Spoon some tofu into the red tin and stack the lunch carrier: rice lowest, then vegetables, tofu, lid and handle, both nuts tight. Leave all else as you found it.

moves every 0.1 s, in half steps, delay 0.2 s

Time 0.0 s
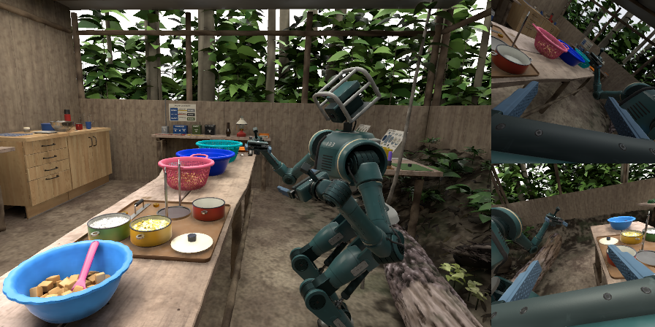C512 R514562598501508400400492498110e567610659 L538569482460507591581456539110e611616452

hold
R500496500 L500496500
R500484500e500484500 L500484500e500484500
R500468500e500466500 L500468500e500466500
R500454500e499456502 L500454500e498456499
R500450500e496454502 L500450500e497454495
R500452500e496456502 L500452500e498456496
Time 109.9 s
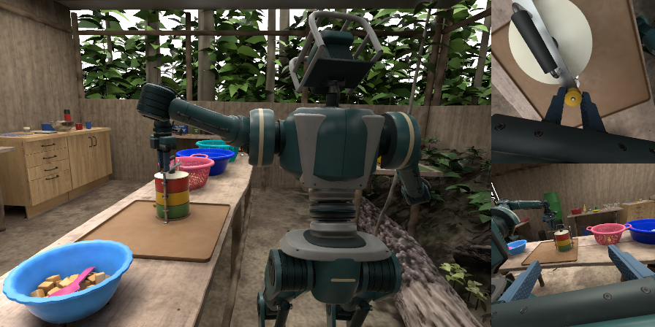C512 R601536558400508500499492600110e662584505 L418568507500600500565501424026e438506435

L499496502502614501500
L499496502502614501500
L499496502502614501500e496520499
L499496502502616501500
L497496503503608500500
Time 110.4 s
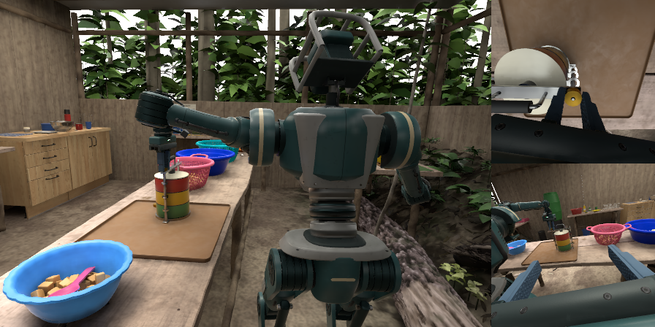C512 R601537558400508500500492600110e662584504 L418568507499600500462500408026e436511434

L497496503501566498500
L499496502500524500500
L500496503502504501500
hold
L500500500500500500500
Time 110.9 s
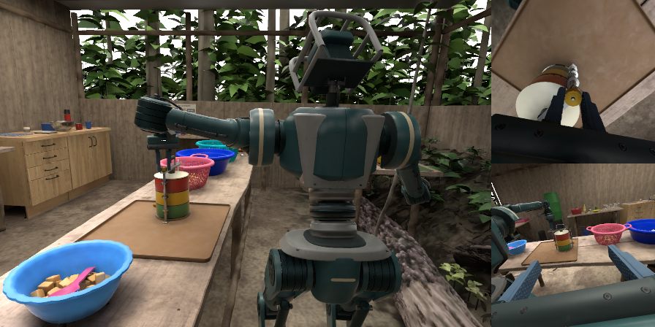C512 R601536558400508500499492600110e662584505 L418568507500600500409500458026e436514434

hold
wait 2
L502498501502450501510
L500496503500400500508
L499498502500384500500e502490501
L499500502500384500500
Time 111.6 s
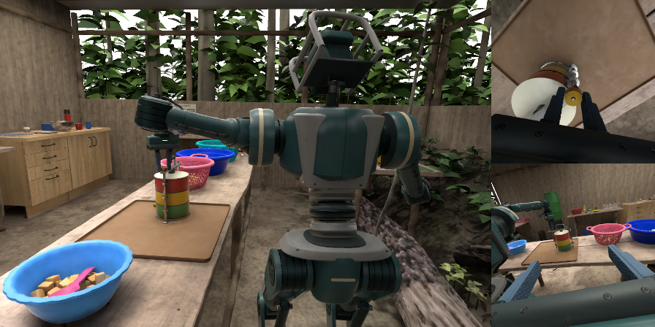C512 R601537558400508500500492600110e662584504 L418568507499600501423500436032e436513434

L500500500501384498500
L500500500500386500500
L500500500500384500500
L500500500500386500500e504488501
L501500498500384500500
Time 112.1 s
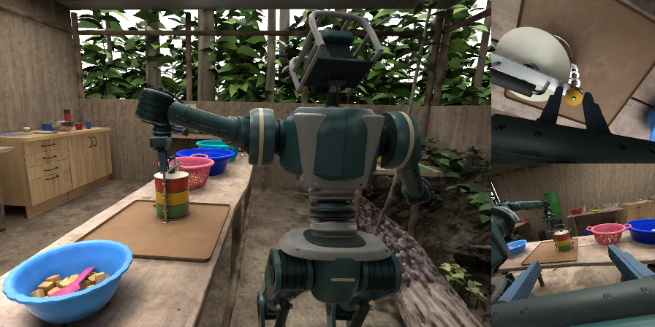C512 R602537558400508500500492600110e662584504 L418567507499600500522501402034e437509435

L500500500500384500500
L500500500500386500500
L500500500501384498500e506484502
L500500500501384498500
L500500500498386499500
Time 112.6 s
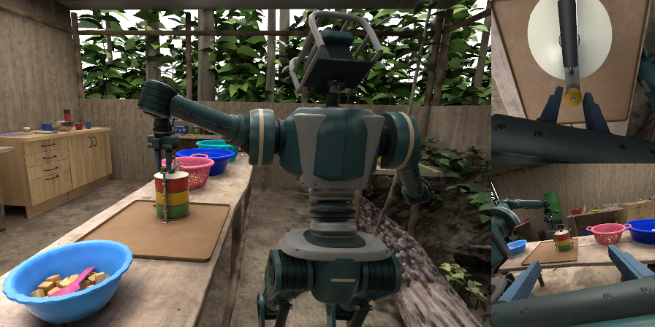C512 R601537558400508500500492600110e662584505 L418567507499600501597501476034e438504435

L500500500498384499500
L500500500500384500500e509476505
L501500498500384500500
L501502498498386499500
L500500500498386499500e509474511
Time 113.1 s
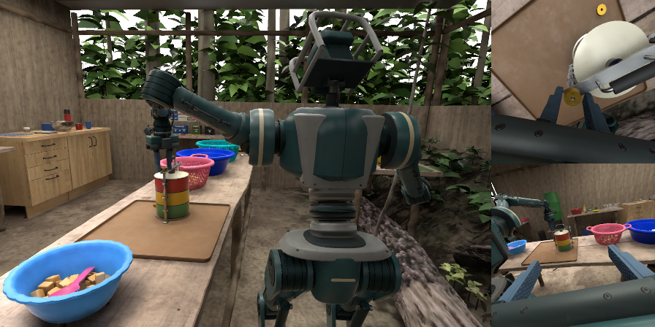C512 R601536558400508500500492600110e662584505 L418567507500600501565499576034e440498437

L500500500499384502500
L500500500499384502500
L500500500498384499500
L500500500498386499500
L498500499500386500500e517468520
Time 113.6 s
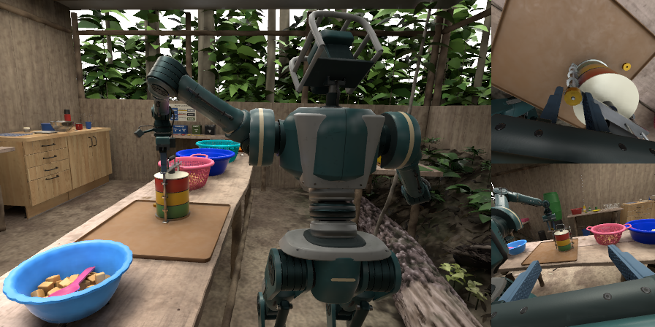C512 R602537558400508500500492600110e662584504 L418567507499600501462499593034e444489440

L501500498500386500500
L501500498500400500467
L500500500500482500500
L500500500500570500500
L502500501501610498500e476542469
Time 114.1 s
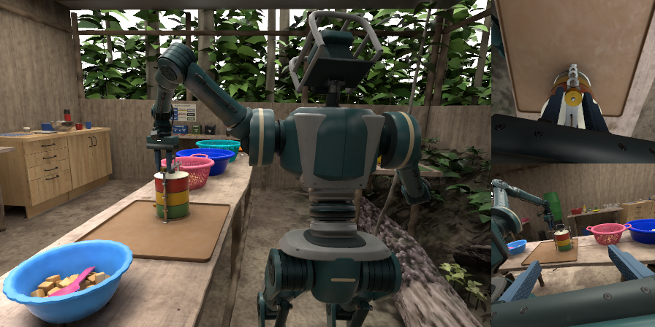C512 R602537559400508500500492600110e662584504 L418567507499600501403499523027e449480447

L502500501501618498500
L502500501500616500500
L502500501502616501500
L502500501503616500500
L502500501501616498500
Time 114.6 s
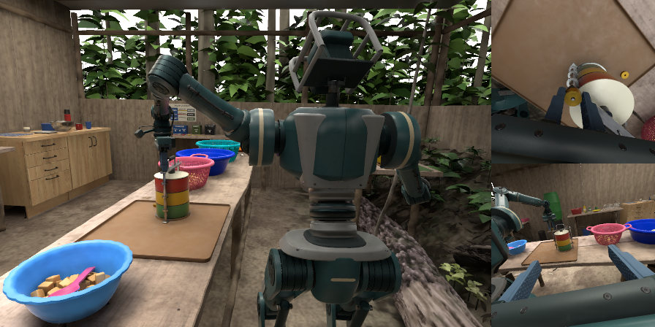C512 R601536558400508500499492600110e662584504 L418567507499600500468499595026e444488441

L502500501501616498500e485538484
L502500501503614500500
L502498501503616500500
L502498501503616500500
L500498500500616500500
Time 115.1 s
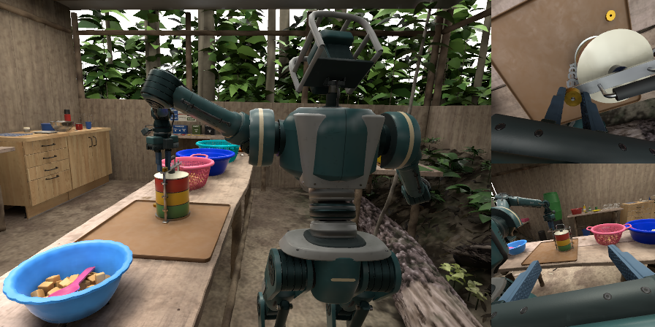C512 R601536558400508500499492600110e662584504 L418568507499600500570500571026e441497437

L500498500500616500500
L500498500500614500500
L500498500503616500500e492528494
L500498500503616500500
L499498502500614500500
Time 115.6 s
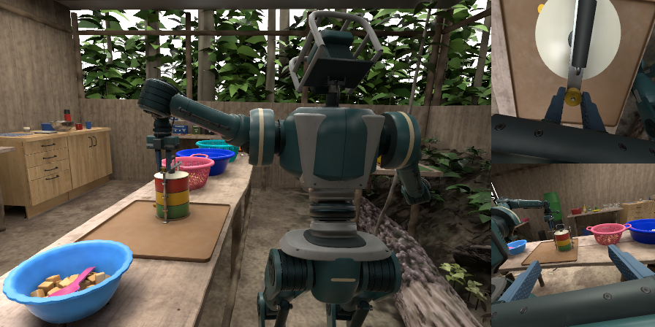C512 R601536558400508500499492600110e662584504 L418568507499600500595501469026e438503436

L499498502500616500500
L499498502502616501500
L499498502502614501500
L499498502502614501500e494520500
L499498502502616501500
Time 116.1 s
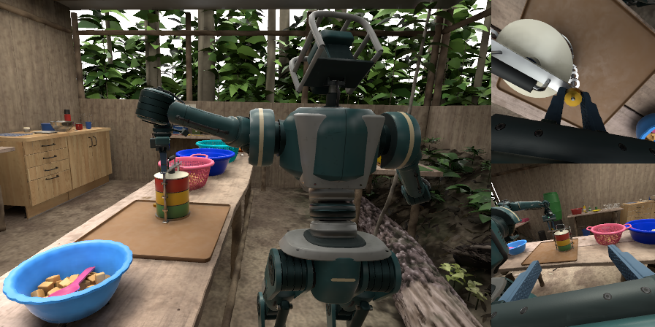C512 R601536558400508500499492600110e662584504 L418568507500600500516500401026e437509434

L499498502502616501500
L499498502502614501500
L497498503502608501500
L497496503502566501500e497512500
L500496503503524500500
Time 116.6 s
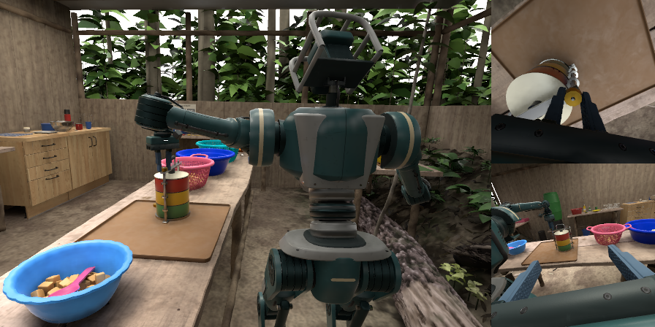C512 R601536558400508500499492600110e662584505 L418568507499600500420500440026e436513434

hold
L500496503
L500496503500490500510
L500498503500450500507
L500500500500408500500
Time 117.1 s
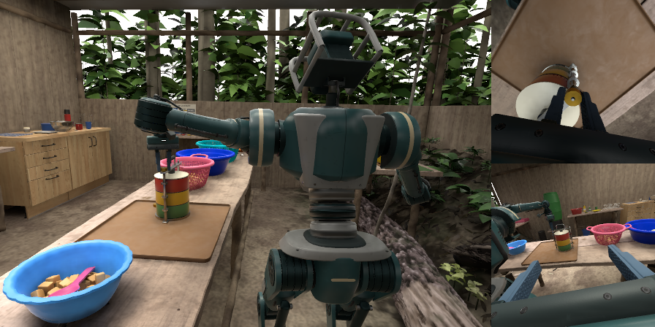C512 R601536558400508500499492600110e662584505 L418568507499600501410500457027e436514434

L498500499500388500500
L500500500501384498500e503490500
L500500500501384498500
L500502500500386500500
L500502500498386499500e503486503
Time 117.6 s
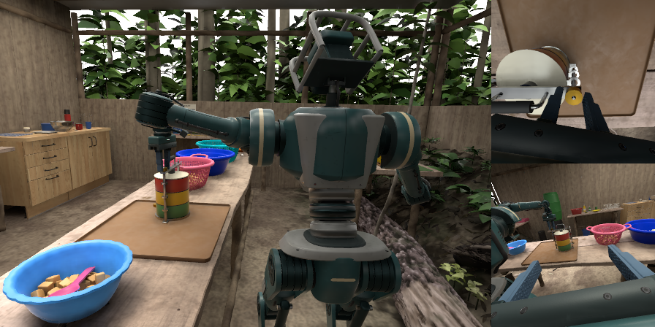C512 R602537558400508500500492600110e662584504 L418568507500600501479501402033e436511434

L500500500500384500500
L500498500500384500500
L501500498500384500500e506482502
L500500500500384500500
L500500500500384500500
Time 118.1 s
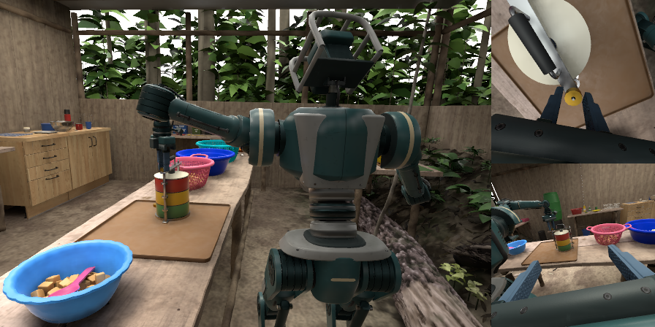C512 R602537558400508500500492600110e662584504 L418568507499600501577501436033e438506435

L500500500500384500500e506482502
L501500498500384500500
L500500500500384500500
L500500500498384499500
L500500500500386500500e508478506
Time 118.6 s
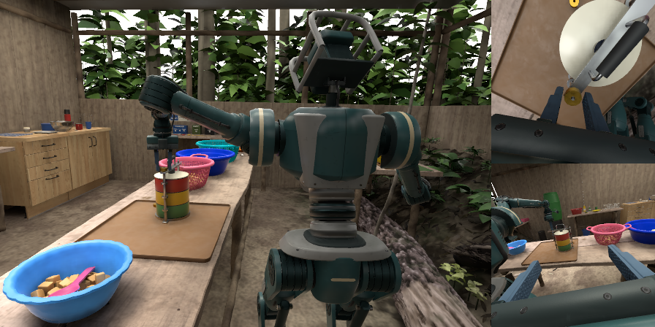C512 R601536558400508500500492600110e662584504 L418568507499600501591500541033e439501436

L500500500500386500500
L500500500500386500500
L500500500500384500500
L501500498500384500500
L501500498498384499500e514472514
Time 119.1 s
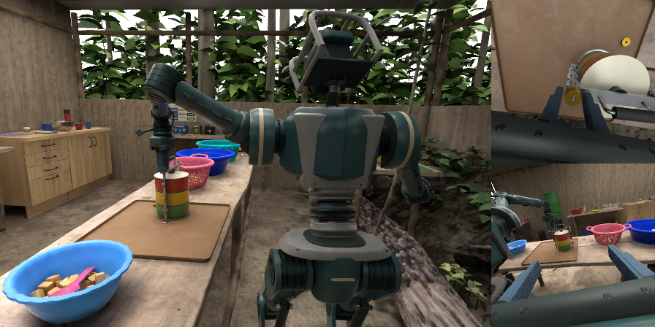C512 R601537558400508500500492600110e662584504 L418568507499600501506499600033e442494438

L500502500498386499500
L497502500500384500500
L500500500500386500500
L501500498500400500467
L500500500500482500500
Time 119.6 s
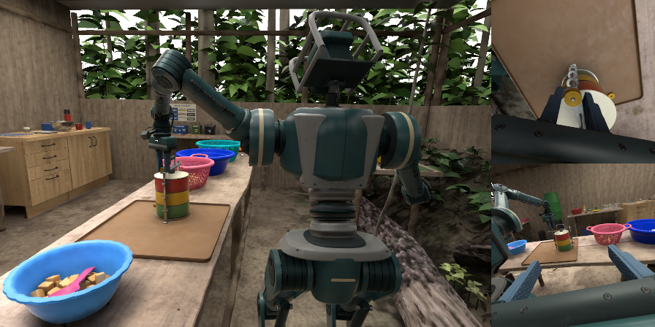C512 R601536558400508500500492600110e662584505 L418568507499600501414499550033e446485443

L500500500500570500500e483528477
L502500501501608498500
L502498501501616498500
L502498501500618500500
L502498501502618501500
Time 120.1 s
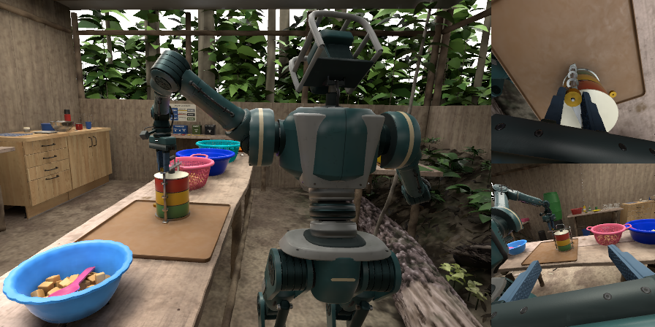C512 R601536558400508500499492600110e662584504 L418568507499600501430499572026e446485443

L502498501503616500500
L502498501501616498500
L502498501500616500500e486536486
L503498500502614501500
L503498500503616500500
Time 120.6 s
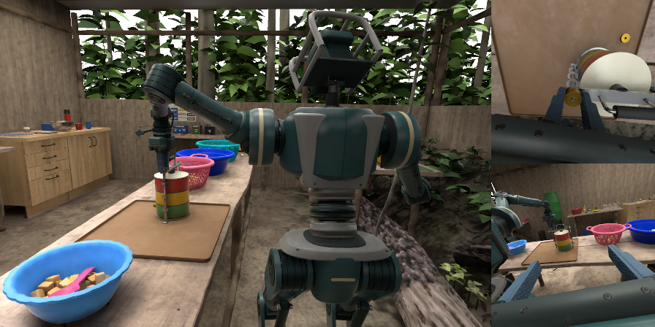C512 R601536558400508500499492600110e662584504 L418568507500600500533500594026e442494438

L501498498501616498500
L500498500500616500500
L500498500500616500500
L500496500500614500500e492526494
L500496500502616501500
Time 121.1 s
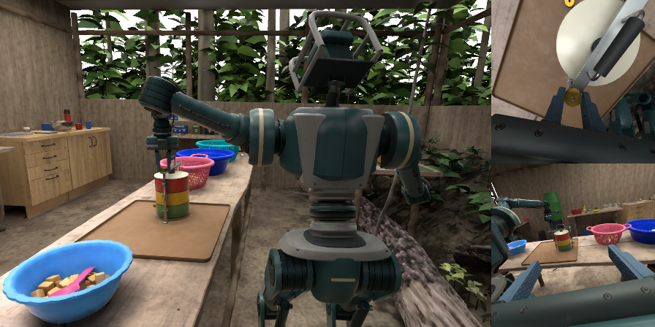C512 R601536558400508500499492600110e662584505 L418568507499600500599500513026e439502436

L500496500502616501500
L500496500500616500500
L500498500500614500500
L499498502500610500500
L500500500500456500500
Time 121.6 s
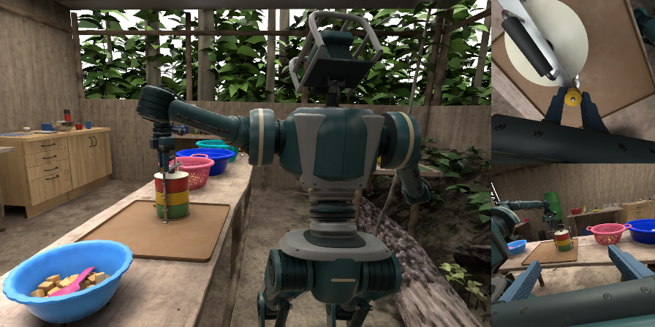C512 R601536558400508500499492600110e662584505 L418568507500600501557501418026e437507435

hold
hold
hold
hold
L502500501500524500500
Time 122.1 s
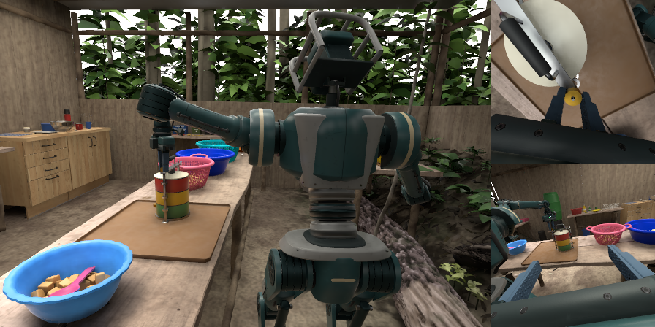C512 R601537558400508500500492600110e662584505 L418568507499600501563501423026e438506435

L502500501500548500500e496514499
L500500500500560500500
L500500500500562500500
L500500500500560500500
L500500500500560500500
